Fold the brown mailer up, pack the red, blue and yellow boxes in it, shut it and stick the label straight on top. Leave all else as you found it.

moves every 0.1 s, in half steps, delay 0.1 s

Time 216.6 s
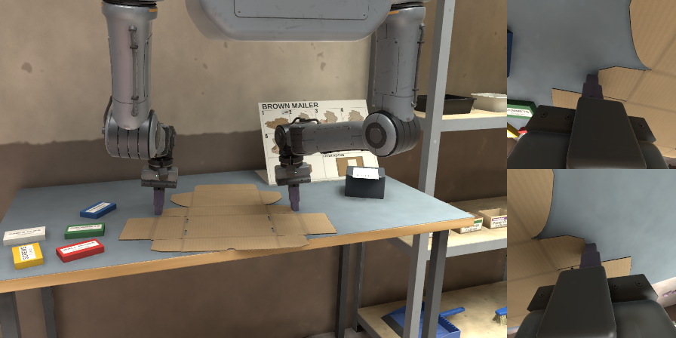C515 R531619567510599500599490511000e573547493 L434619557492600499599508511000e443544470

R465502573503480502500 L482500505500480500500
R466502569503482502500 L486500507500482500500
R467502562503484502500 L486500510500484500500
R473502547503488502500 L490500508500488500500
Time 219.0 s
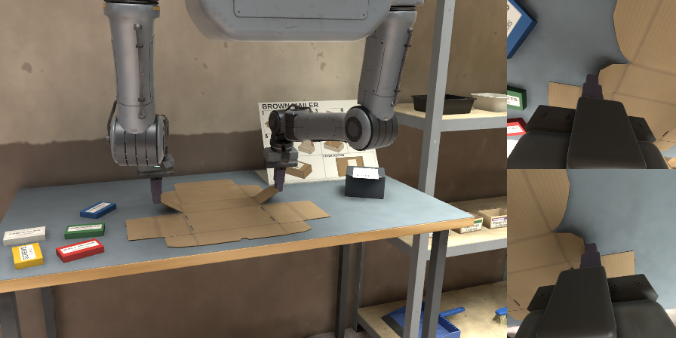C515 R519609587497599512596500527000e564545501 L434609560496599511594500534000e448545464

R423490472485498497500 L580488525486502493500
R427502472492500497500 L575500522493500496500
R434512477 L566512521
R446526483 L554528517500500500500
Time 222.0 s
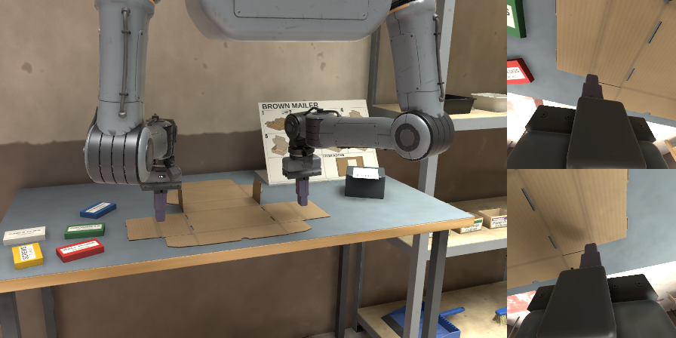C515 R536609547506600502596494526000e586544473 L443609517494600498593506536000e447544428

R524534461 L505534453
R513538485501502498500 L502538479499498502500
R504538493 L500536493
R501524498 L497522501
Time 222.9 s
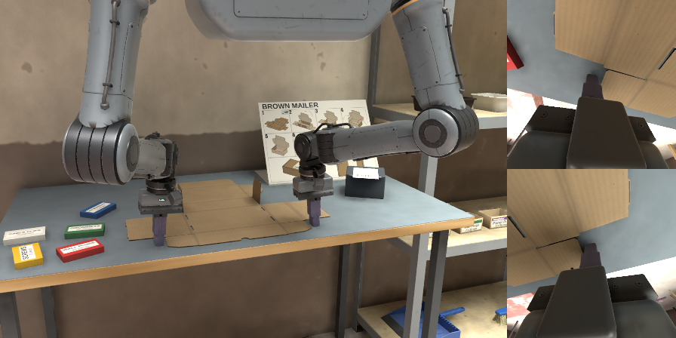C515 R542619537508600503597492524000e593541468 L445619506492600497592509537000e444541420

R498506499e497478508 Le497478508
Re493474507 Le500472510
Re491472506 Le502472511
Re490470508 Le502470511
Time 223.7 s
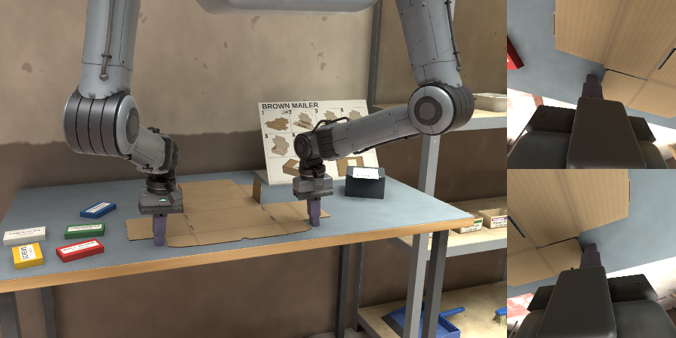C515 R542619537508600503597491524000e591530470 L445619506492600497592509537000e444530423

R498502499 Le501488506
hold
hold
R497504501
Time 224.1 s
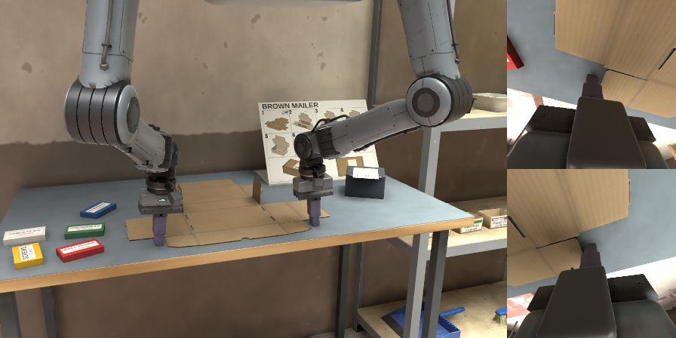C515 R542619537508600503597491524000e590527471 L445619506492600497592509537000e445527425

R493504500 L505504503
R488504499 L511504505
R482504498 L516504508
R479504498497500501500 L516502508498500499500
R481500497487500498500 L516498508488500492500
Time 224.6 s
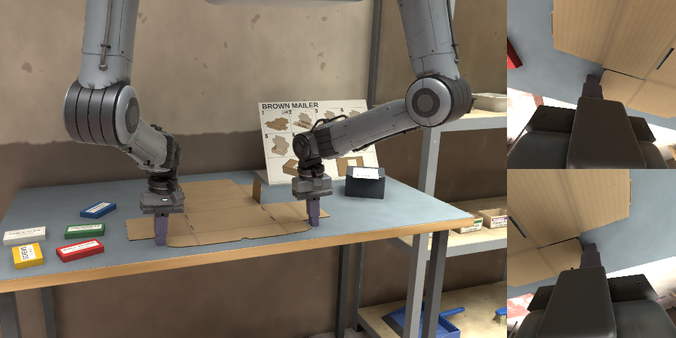C515 R541619537509600503597491524000e590528472 L445619506491600496592510537000e444528425

R482494498475500498500 L509492504476498486500
R485490497467502499500 L508488503472498481500
R487486498464500502500 L511484505474502478500
R485482497474486509500 L514482507485514480500
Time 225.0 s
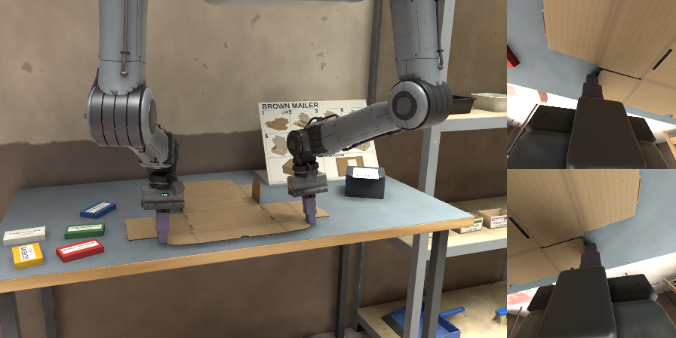C515 R540618537512598486597492524000e580530475 L447617507499598482592508537000e451530433

R482480498490474515500 L516482508500524483500
R480478491505484513500 L521478505513516492500
R478474490519498511500 L524474504522504503500
R467470488525506510500 L533470508524494507500
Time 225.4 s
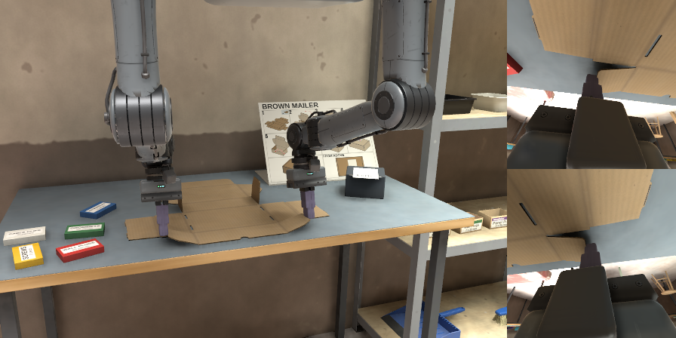C515 R538613537508598479593500536000e575530473 L448613508506598479597500526000e456530435

R454468483525508510500 L547470513525490505500
R432476476519506511500 L567478519522494503500
R416490470512500508500 L584490523516500501500
R421504471507500504500 L574502523
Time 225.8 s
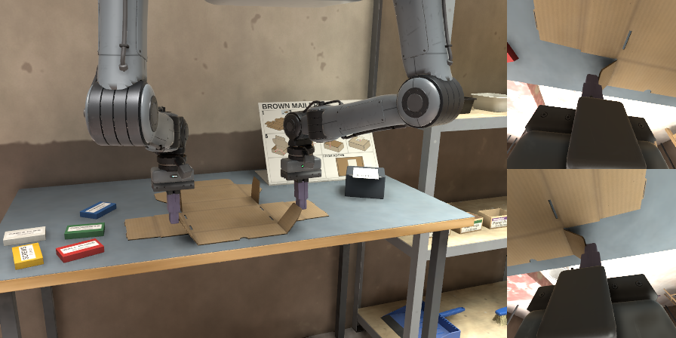C515 R530606534502600497595499531000e585528469 L457606510500600497595501531000e451528425

R432512478502500504500 L564510524
R446526483 L557526519
R456538487 L546538514
R469542489 L530542509
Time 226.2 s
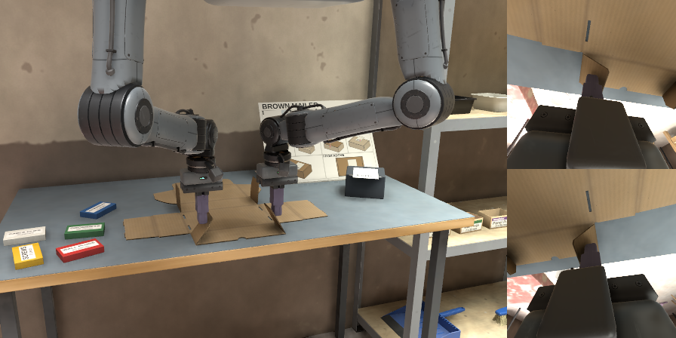C515 R515609529500600500595500531000e583529475 L472609515500600500595500531000e448530431

R481540492 L518538505
R492524497 L509524501
hold
L503504499
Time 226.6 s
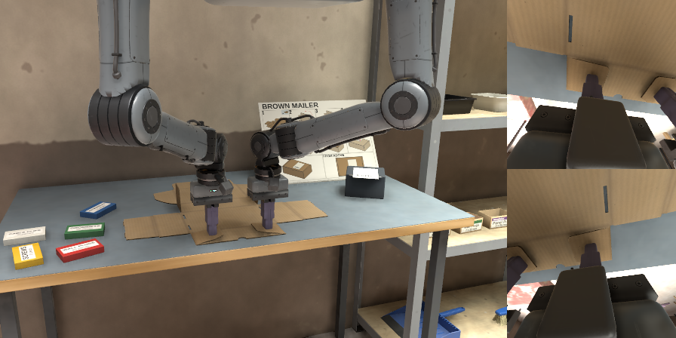C515 R510617528500600500595500531000e579530477 L476616517500600500595500531000e450530436

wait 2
R500498500 L501500498
R512474503 L489476495
R528450509 L475450490
R544450513 L457448485
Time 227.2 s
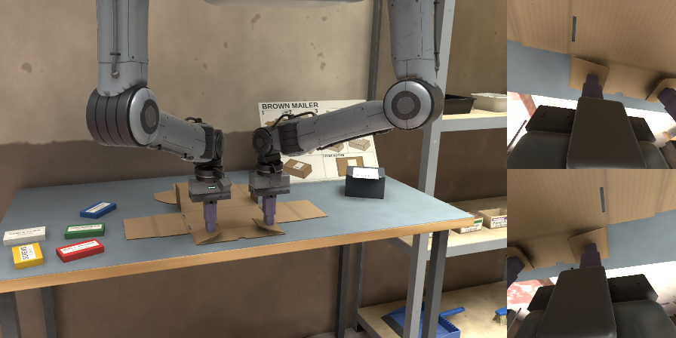C515 R512613528500600500595500531000e580530476 L474612516500600500595500531000e450530434

R555462518 L443462481
R561482520 L437484479
R558498522500498500500 L442500475
R532504531500486500500 L470510458
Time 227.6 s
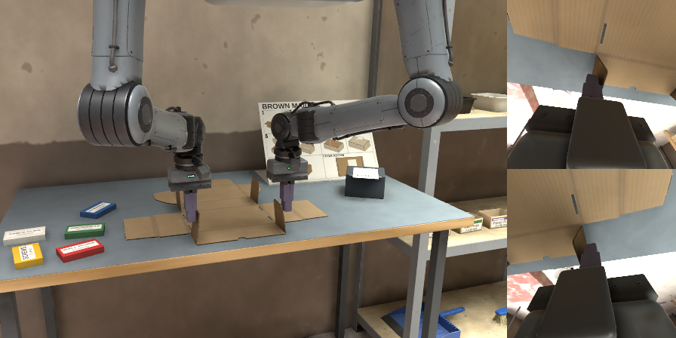C515 R524606532500600500595500531000e586528470 L462606512500600500595500531000e449528426

R504502541501472498500 L500518442
R490500547501466498500 L512520440
R489500545500466500500 L516518451
R483502539500466500500 L525522471
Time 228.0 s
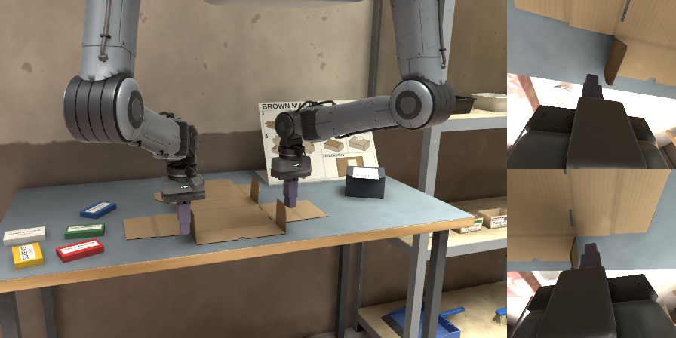C515 R526607541500600500586500550000e583529473 L462610500500600500595500531000e448525417

R478502536500468500500 L533526491
R471502531500468500500 L534524504
R465504522500468500540 L529520507
R459506511500468500540 L517512504
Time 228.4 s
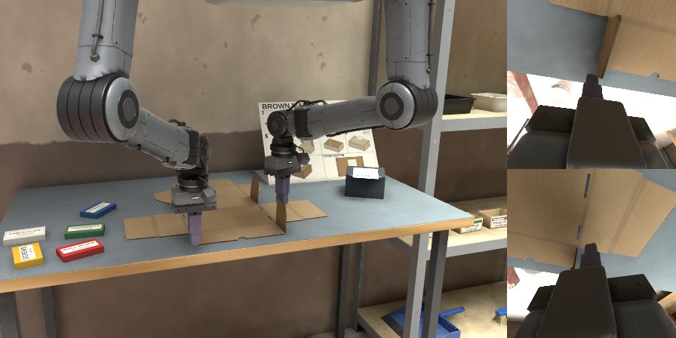C515 R520607549500600500571500571000e578531481 L469615498500600500595500531000e446525417

R456506504500466500540
R456506501500466500540
R455506499500466500540
R455506496500466500540
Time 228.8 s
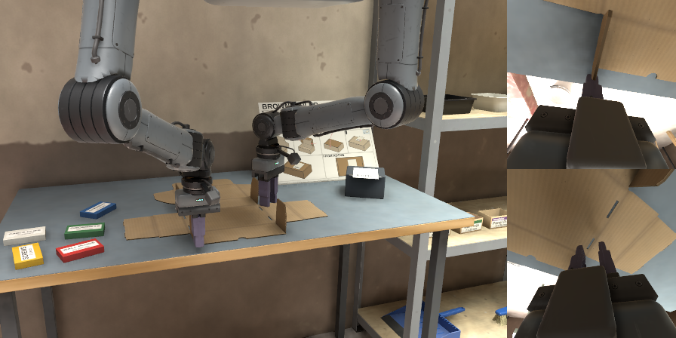C515 R510609550500600500550500587035e574531489 L470616498500600500595500531000e446526419

R453504497500466500540
R455504499499466502536
R455506499499466502500
R456510497500466500500
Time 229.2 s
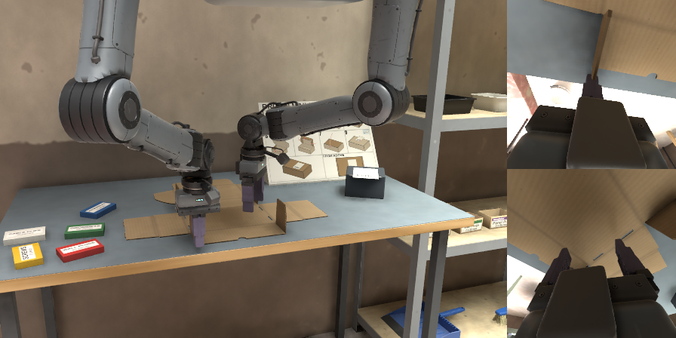C515 R500610549500600500525500597092e569531495 L470616498500600500595500531000e446526419

R458512498500466500500
R462516499500468500500
R470522499500472500500
R483530500500484500500
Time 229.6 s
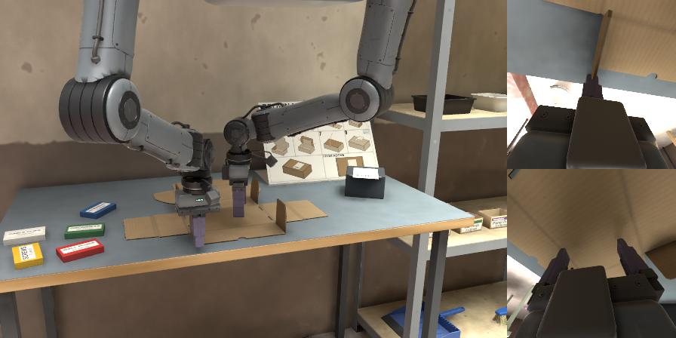C515 R491613548501600500500500600092e563530503 L470616498500600500595500531000e446526419

R496534499499494502500
R506534495
R511530491
R514530490
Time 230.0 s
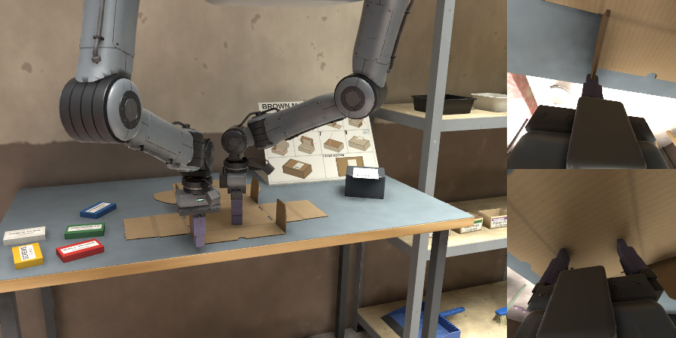C515 R490618549500600500495500600091e561529506 L470616499500600500595500531000e446525419

hold
hold
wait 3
L503498495
hold
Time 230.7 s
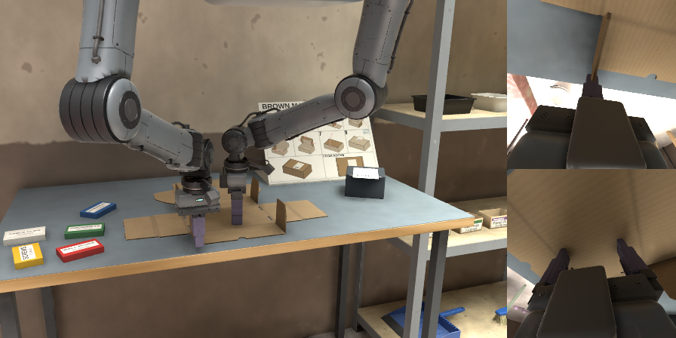C515 R490618549499600500495500600091e561529506 L470616499500600500595500531000e446526419

hold
L501500496
hold
L498500499
L492500509
L484496516
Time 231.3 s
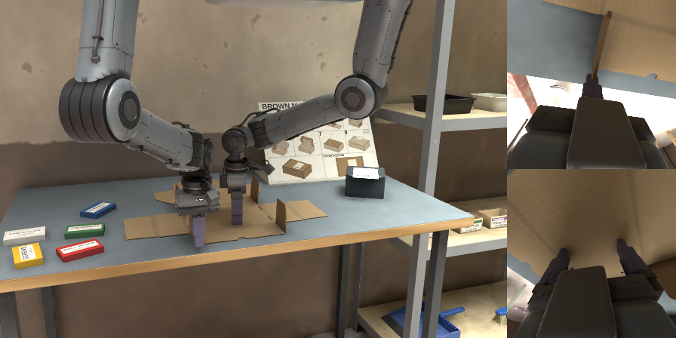C515 R490618549499600500495500600091e561529506 L469616499500600500595500531000e446526418

L488478514
L494462508
L495454514
L493454522
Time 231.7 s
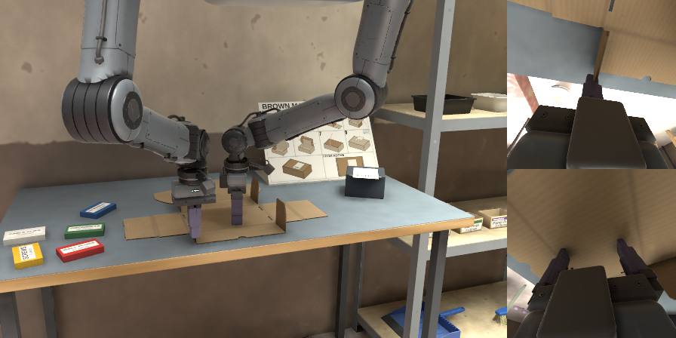C515 R490618549499600500495500600091e561529506 L467610502500600499595500531000e447526419

L490456532502500501500
L487460540
L485466548
L483472554
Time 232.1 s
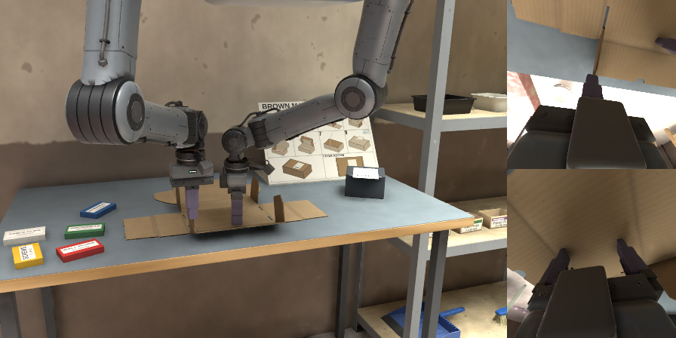C515 R490618549499600500495500600091e561529506 L465601508500600499595500531000e447526421

L483482556
L485494555
L485504550
L486510546
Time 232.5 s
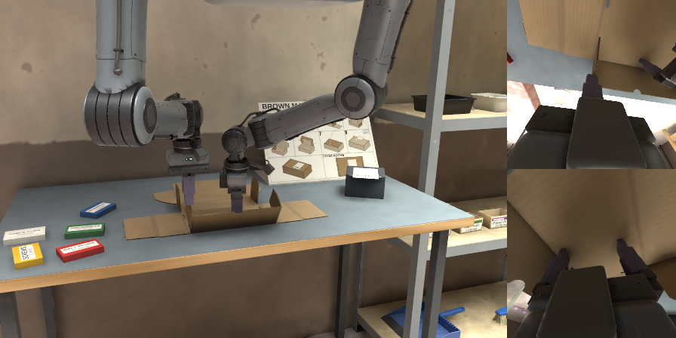C515 R490618549499600500495500600091e561529506 L461597520500600500595500531000e450529430

L486516541
L489518534
L500500507
L509480480
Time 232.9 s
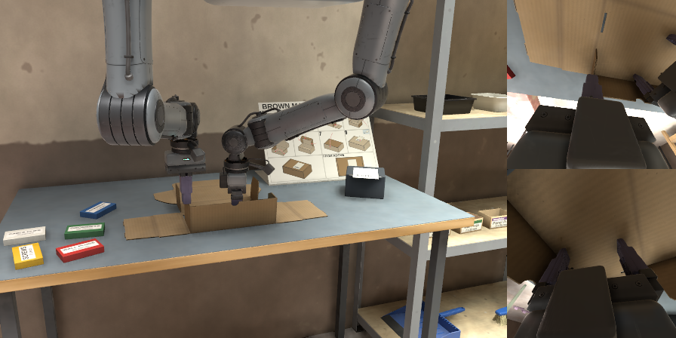C515 R490618549499600500495500600091e561529506 L459600528500600500595500531000e452531439

L513472460
L508478452
L469486474
L430498501
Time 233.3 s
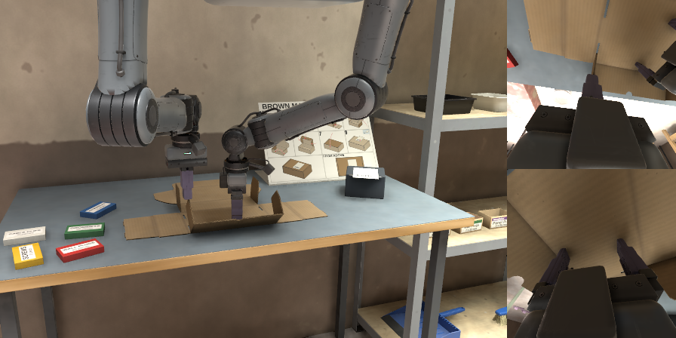C515 R490618549499600500495500600091e561529506 L460594521500600500595500531000e450530432

L428504517
L447508529
L462512552
L472518573
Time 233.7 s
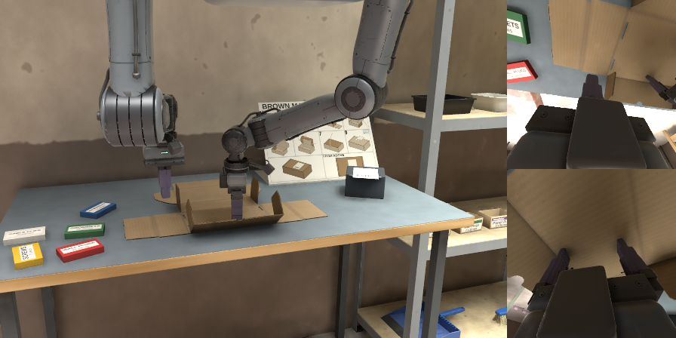C515 R490618549499600500495500600091e561529506 L445595526500600500595500531000e454530435

L474520584
L476520585
L478520586
L478522586
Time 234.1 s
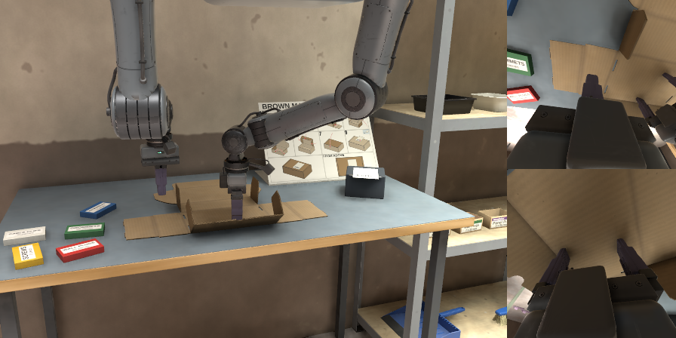C515 R490618549499600500495500600091e561529506 L439600546500600500595500531000e451531454

L479522585
L482524584
L489530584
L498536581
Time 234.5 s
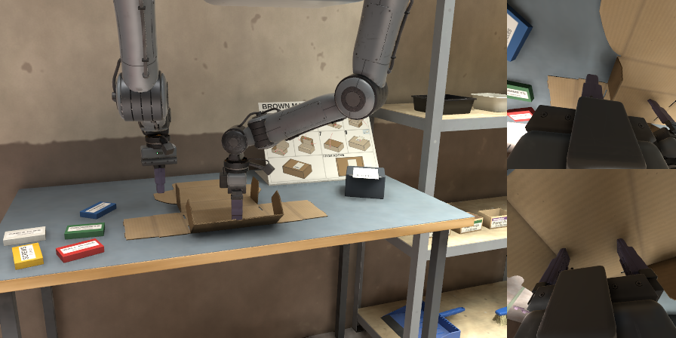C515 R490618549499600500495500600091e561529506 L435605566500600500595500531000e448527476

L512534561
L525532541
L535532524
L534528514
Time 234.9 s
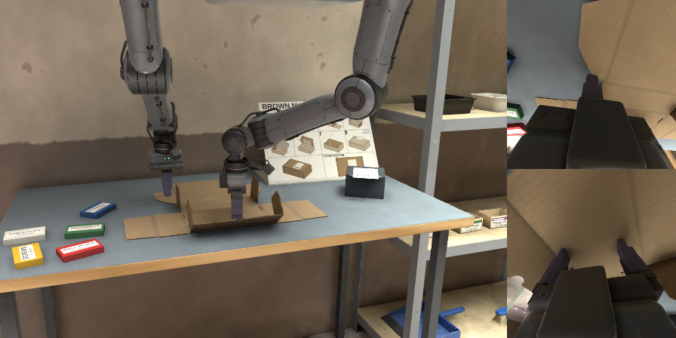C515 R490618549499600500495500600091e561529506 L438613579500600500595500531000e446516497

L522516503
hold
hold
L501504496
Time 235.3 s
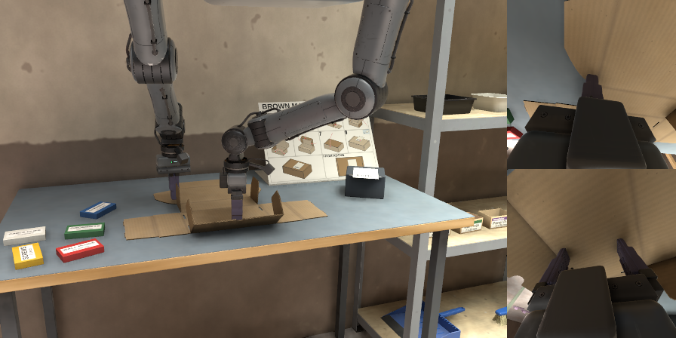C515 R490618549499600500495500600091e561529506 L442615580500600500595500531000e448511504

hold
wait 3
L501502496
L501504496
hold
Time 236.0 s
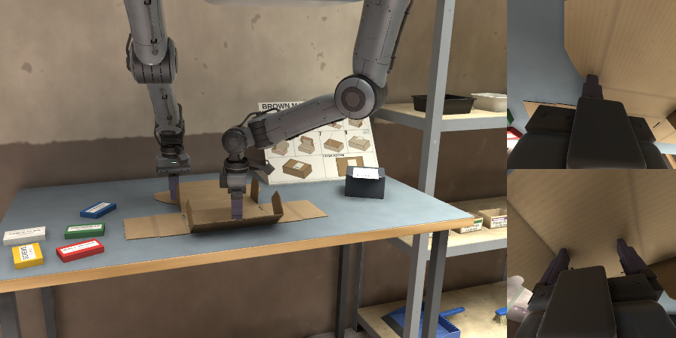C515 R490618549499600500495500600091e561529506 L442615580500600500595500531000e448511504

hold
hold
L504502491
L507498483502500501500
L508484481504500501500
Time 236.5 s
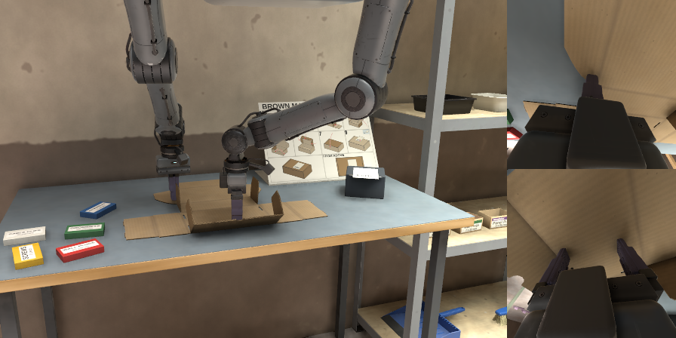C515 R490618549499600500495500600091e561529506 L442615580500600500595500531000e448512503

L507464486509500501500
L507454483512500503500
L508456474514500505500
L511458466515500506500
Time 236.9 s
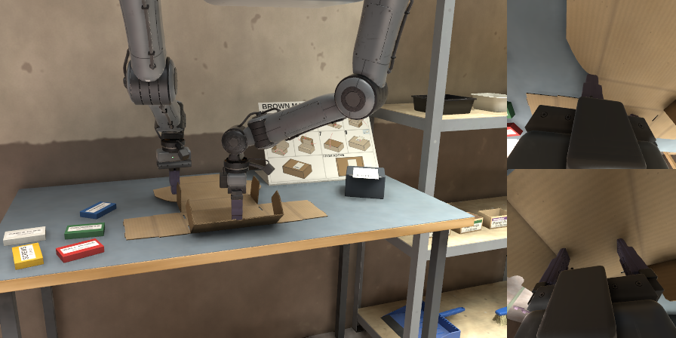C515 R490618549499600500495500600091e561529506 L443608577498600507595500531000e450522488

L514462459517500507500
L516468451518500505500
L518476445518500505500
L519486443511500505500
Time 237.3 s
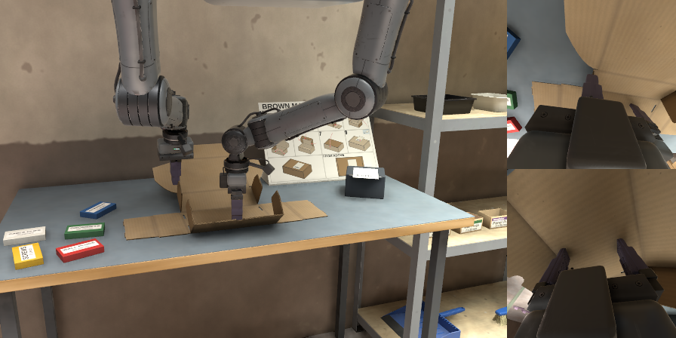C515 R490618549499600500495500600091e561529506 L445599569493597521595500531000e449529468

L519498443
L518508445
L518516445
L516524451
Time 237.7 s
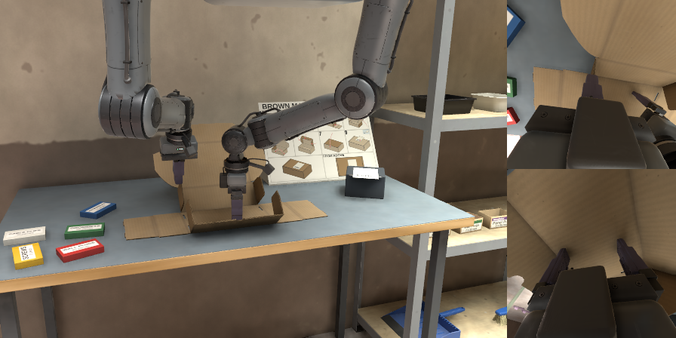C515 R490618549499600500495500600091e561529506 L449596558491596527595500531000e447531454

L515528457
L508530467
R512524489501498498500 L502532475
R508486488499488497500 L498530482
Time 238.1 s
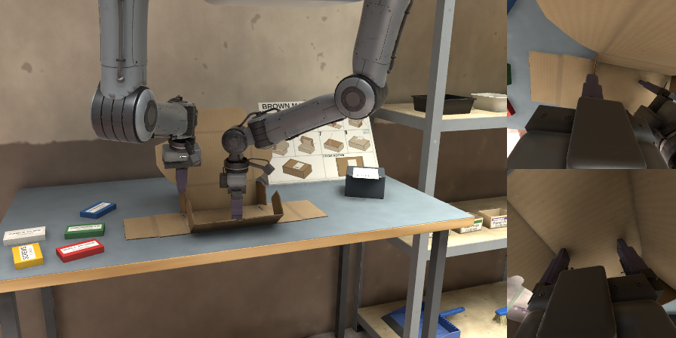C515 R490618549499600500495500600091e561529506 L452599550491596526595500531000e446531447

R503444488498476499500 L497532483
R506420492502474501500 L497528491
R521428487502478501500
R547446469500480500500
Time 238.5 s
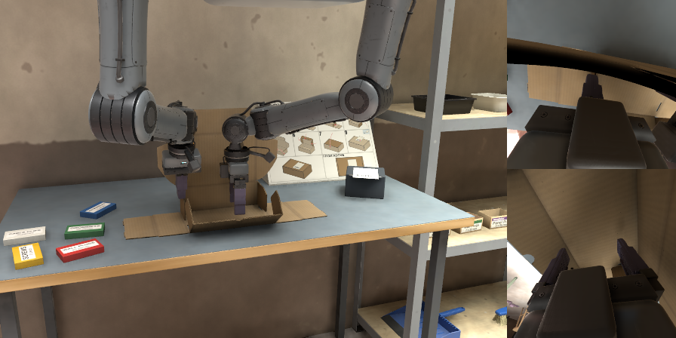C515 R491608547500600500481500598092e564530502 L453602547492596527595500531000e447531444

R566456463501482498500
R579470476501490498500
R582484497
R575494507
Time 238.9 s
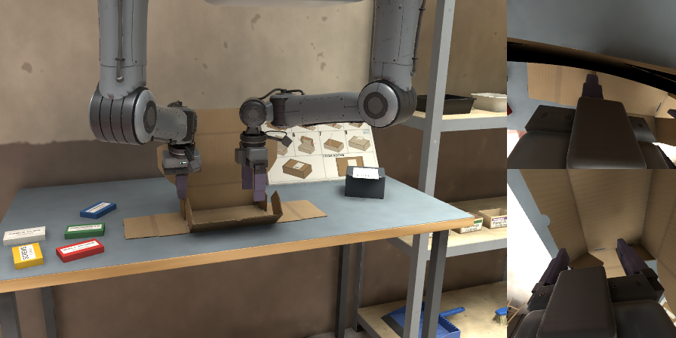C515 R503598540500600500469500595092e572531489 L453602547492596527595500531000e447531444

R557498509
R532500507
hold
hold
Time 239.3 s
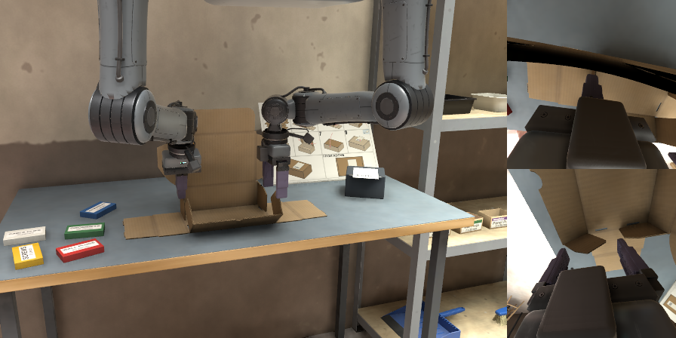C515 R516597542500600500469500595092e577531483 L453602547492596527595500531000e447531444

hold
R493504517
R487506537500500500488
R484502542
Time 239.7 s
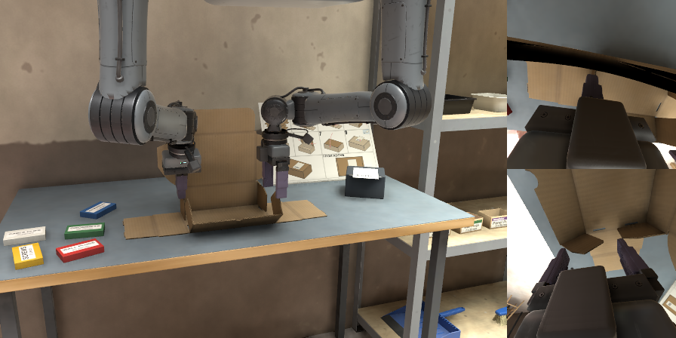C515 R515598545500600500469500595092e576531484 L453602547492596527595500531000e447531444

R487498537
R487504540
R487510544
R488518543
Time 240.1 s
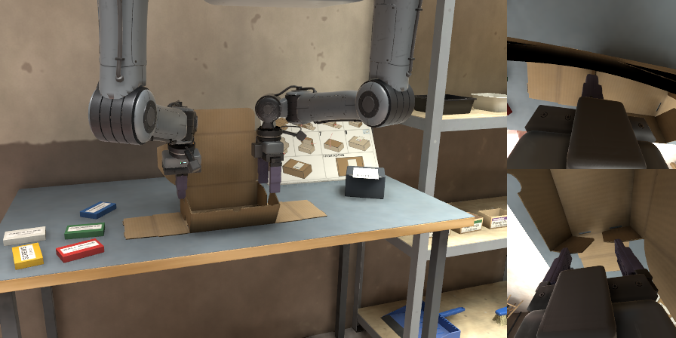C515 R512598554500600499470501595081e570531491 L453602547492596527595500531000e447531444

R491522535
R499526516
R504528498
R508524488
